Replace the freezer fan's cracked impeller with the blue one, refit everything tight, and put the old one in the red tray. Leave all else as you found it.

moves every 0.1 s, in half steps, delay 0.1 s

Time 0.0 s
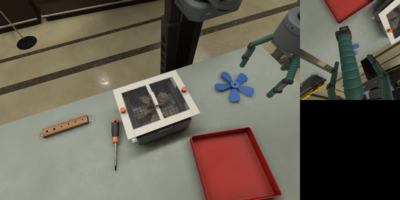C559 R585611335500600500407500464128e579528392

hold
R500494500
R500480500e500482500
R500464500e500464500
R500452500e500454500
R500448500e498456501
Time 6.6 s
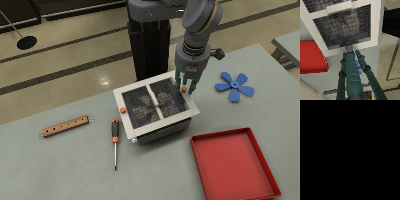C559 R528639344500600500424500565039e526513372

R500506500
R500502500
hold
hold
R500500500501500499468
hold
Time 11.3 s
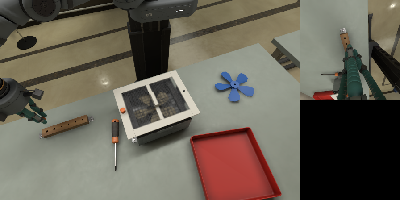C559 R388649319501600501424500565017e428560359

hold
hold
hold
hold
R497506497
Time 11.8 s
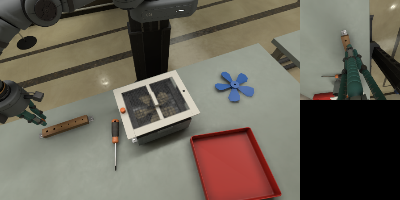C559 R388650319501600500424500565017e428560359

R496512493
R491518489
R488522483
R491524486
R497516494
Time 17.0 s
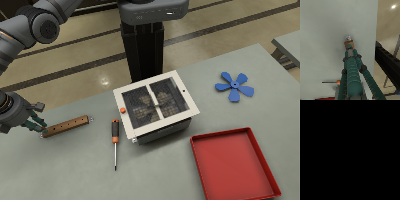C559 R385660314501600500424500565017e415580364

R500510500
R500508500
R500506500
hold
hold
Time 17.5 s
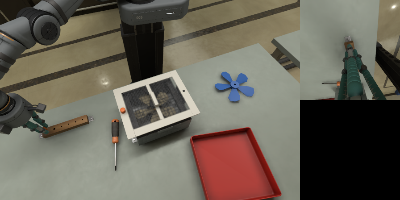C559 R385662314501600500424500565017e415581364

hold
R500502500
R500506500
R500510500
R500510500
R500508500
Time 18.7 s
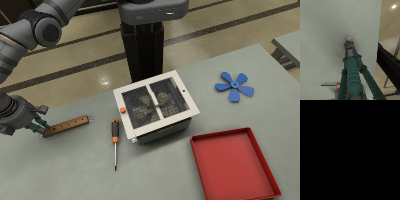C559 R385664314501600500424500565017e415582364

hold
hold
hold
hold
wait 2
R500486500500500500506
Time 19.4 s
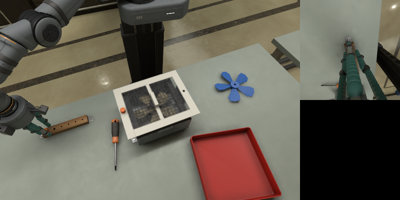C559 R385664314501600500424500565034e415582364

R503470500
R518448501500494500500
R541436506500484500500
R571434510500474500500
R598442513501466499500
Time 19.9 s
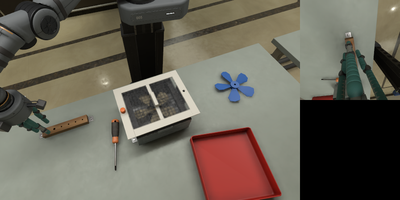C559 R391653315500600500419500559040e419573368

R613448512501460499500
R618452513501458499500
R619454514501458499500
R618452516501458499500
R618452516501458499500e566462521
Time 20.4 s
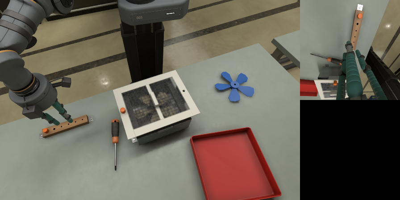C559 R421639318500600499403500526040e436560376

R619456514501458499500e564450517
R621462513501456499500
R622470514501456499500
R500500500500500500500
hold
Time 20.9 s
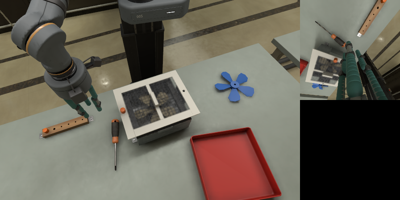C559 R443631321499600499400499499040e447552379

hold
R504498501500500500500
hold
hold
R496500499
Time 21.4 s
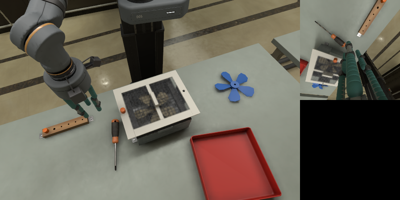C559 R443630321500600499400500498040e447552380

R497498497500500500500
R501496493500498500500
R504494490
R504490487500496500500e500480486
R504486484500494500500e500472483
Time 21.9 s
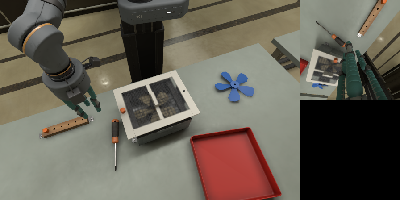C559 R443630319500600500400500497040e447551377

R509484481500494500500e502472480
R512482479500494500500e504474479
R515480476500494500500
R516478474500492500500
R522476474500490500500
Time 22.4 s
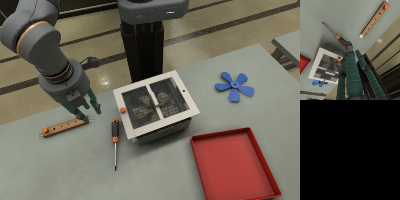C559 R446625313500600500400500491040e448545371

R526472473500490500500
R532472472501490499500e520432467
R538474475501490499500e526416467
R546472475499490499500e532436472
R550472479500488500500e538454478
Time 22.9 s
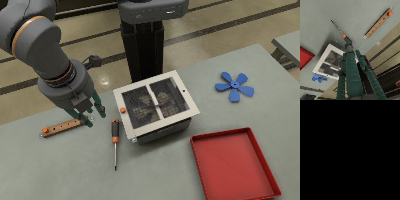C559 R455618306501600501402501482040e454532363

R555470486500488500500e542456479
R558474489500488500500e546458481
R555478492500488500500e546460486
R547486498500490500500e546462489
R534494502500492500500e541466492
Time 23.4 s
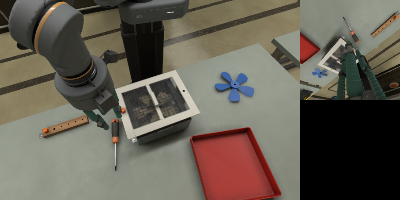C559 R469611303502600500404502471040e466521359

R519504507500494500500e534474494
R502514507501496501500e527480495
R490520510500498503500e523484497
R486524514500498503500e518486498
R486524520e517488502
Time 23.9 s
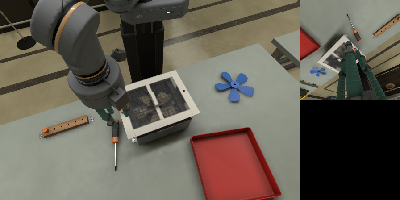C559 R471614305501600501406501467040e473515358

R486522523e517490505
R489520526e517490508
R492520528e519490509
R495518531e519490509
R498516531e517492511
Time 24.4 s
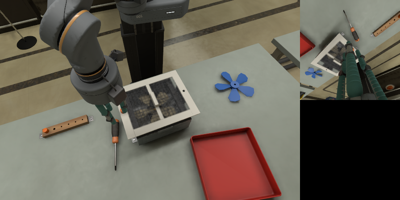C559 R469620312501600501406501467040e477513360

R499516530500500503500e516494512
R499514530e516494512
R501512528e516494512
R503510525500500500500e513496510
R505508521e512496508
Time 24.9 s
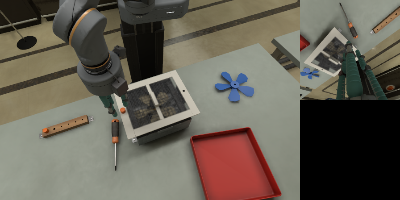C559 R469623320500600500406500467040e481511363

R502506518e510496507
R500504514
R500502508
R502502504
hold
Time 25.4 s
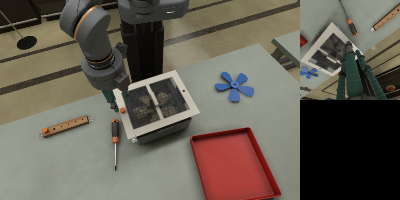C559 R469625323500600500406500467040e482510364

hold
hold
R500504500
R500510500
R501512501
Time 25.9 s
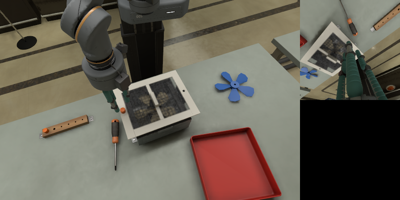C559 R469626324500600500406500467040e482511364

R500510500
R500506500
hold
hold
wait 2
R500510500
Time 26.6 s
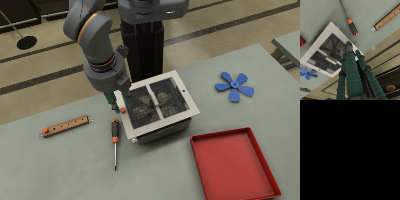C559 R469627324500600500406500467040e482511363

R501520499
R501534499500498500500
R501542499
R500542500
R500536500
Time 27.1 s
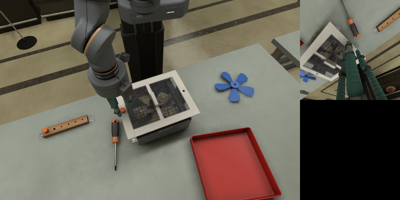C559 R470636323500600500406500466040e481515357

R500524500
R500514500
R500506500
R500502500
hold
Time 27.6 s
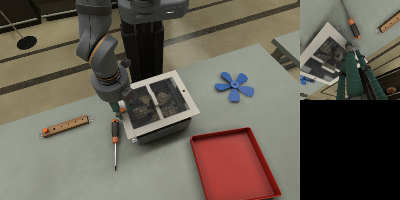C559 R470640323500600500406500466040e480517355

hold
R500500500500500500467
hold
hold
hold
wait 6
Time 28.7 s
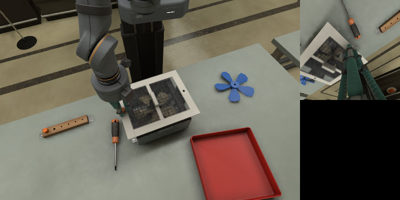C559 R470640323500600500406500466018e480517355

hold
hold
hold
hold
R500498500
R500494500
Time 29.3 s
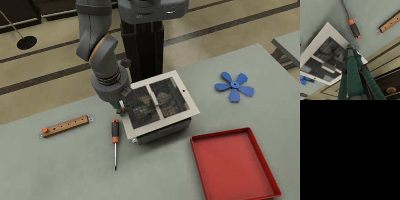C559 R470640323500600500406500466017e480517355

R500488500
R500480500
R500474500
R500470500
R496460499
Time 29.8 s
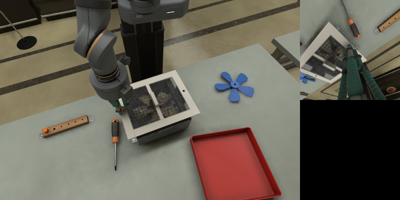C559 R470635323500600500406500466017e481515358

R490450499
R467444499
R442448497
R415470493
R397498490
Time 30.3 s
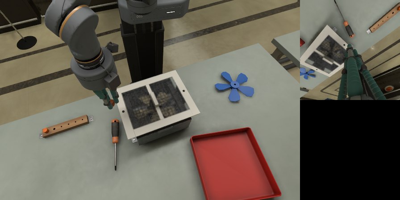C559 R458622323500600500406500466017e475511364

R388522490
R388534490
R391540490
R392544491
R394546490
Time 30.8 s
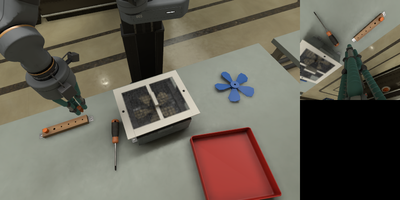C559 R429631320501600501406501466017e454521358

R392546488
R391546490
R392548491
R404548491
R418548491
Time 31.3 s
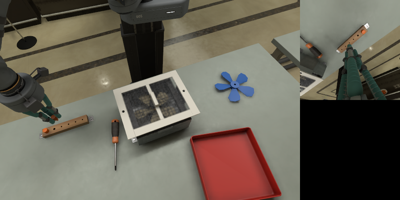C559 R401644318501600501406501466017e433537355

R443540493
R466530495
R487516496
hold
hold
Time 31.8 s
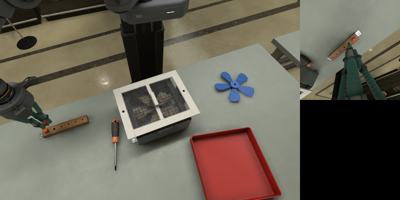C559 R392650317500600500406500466017e426546354

hold
hold
R500506500
R500512500
R501524499
R501530499
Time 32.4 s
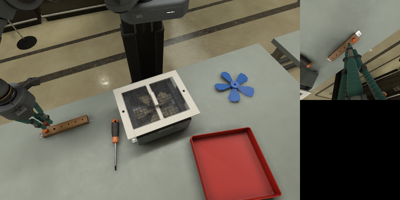C559 R392653317500600500406500466017e426547353

R501530499
R500526500
R500518500
R501510501
hold
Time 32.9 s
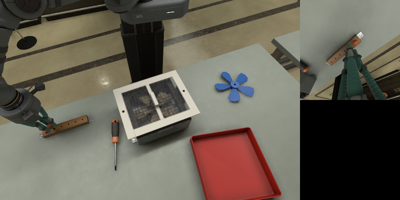C559 R392659317500600500406500466017e425551352

hold
hold
R500502500
R499506499
R499508499501500501500
R500510500
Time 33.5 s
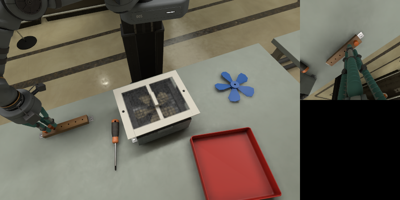C559 R392660317500600500406500466017e425552352

R503508500
R500506500
hold
R500502500
hold
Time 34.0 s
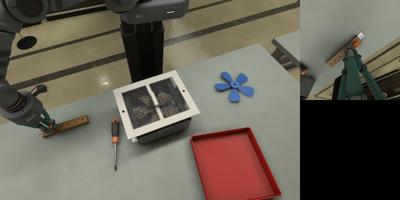C559 R392661317500600501406500466017e425553352

hold
R500502500
R500504500
R500508500
R500510500
R500510500
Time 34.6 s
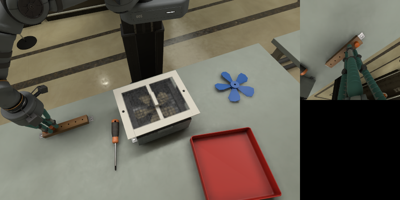C559 R393663317500600501406500466017e425554351

R500508500
hold
hold
hold
R500500500500498500517
hold
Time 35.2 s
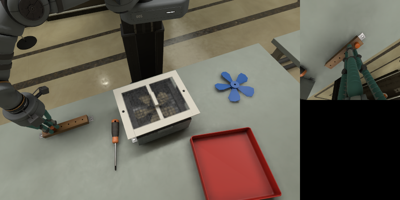C559 R393664317500600501406500465017e425555351

R500500500500500500500
hold
hold
hold
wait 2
R500486500500500500516
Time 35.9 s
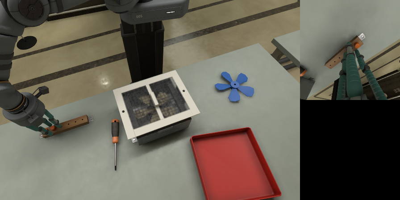C559 R393664317500600501406500465034e425555351

R503470500
R517448502500496500500
R538434506500490500500
R567432511500482500500
R591438515501474499500
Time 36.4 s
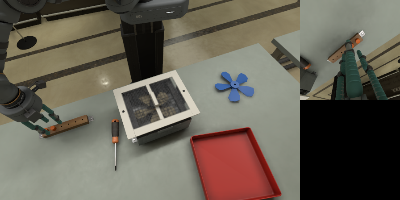C559 R398652318499600500408499461050e432540353

R605442517503470500500
R611446520503470500500
R614446520501470499500
R614448520501470499500
R614452520501468499500
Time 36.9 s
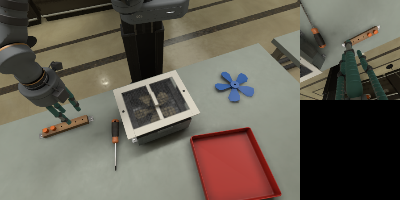C559 R426637322499600499422498437050e453520358

R615458519503468497500
R619470520503468497500
R622482520501466499500
R625492520501466499500e585480515
R625496520501466499500
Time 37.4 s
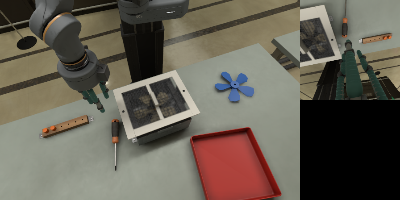C559 R458628327499600499444499417050e475510365

R625500520503466500500
R622500520501466499500
R616500520501468499500
R607500519501470499500
R584500514501478499500
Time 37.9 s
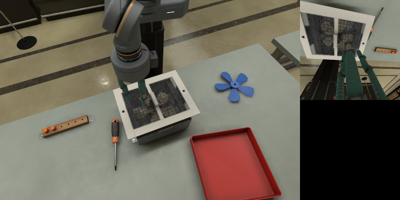C559 R490628332499600500472499404050e495507369

R555500509500486497500
R524500504500492497500
hold
hold
hold
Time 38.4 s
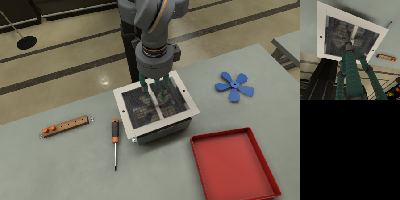C559 R500628334500600500482500402050e499507370

hold
R500506500
R500514500
R500526500
R500534500
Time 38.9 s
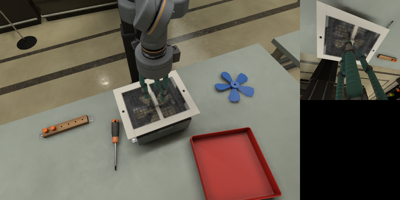C559 R500630334500600500482500402050e499508367

R501538501
R501534501
R500526500
R500516500
R500508500
